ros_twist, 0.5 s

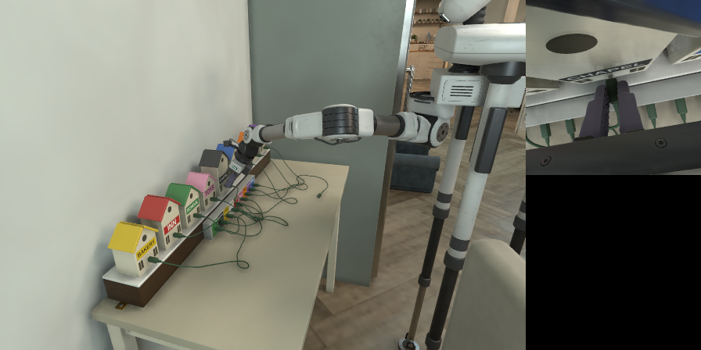R 899 99 114, 49 0 -87, 1 -100 1, 12. Base. Camera 382 1132 642, 32 -86 -40, -94 -33 -3

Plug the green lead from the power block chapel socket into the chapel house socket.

twist: {linear: {x: 0.017, y: 0.001, z: 0.001}, angular: {x: 0.00, y: 0.00, z: 0.00}}
gripper: {position: 0.000}
cmd_vel: {linear: {x: -0.001, y: 0.000}, angular: {z: 0.000}}
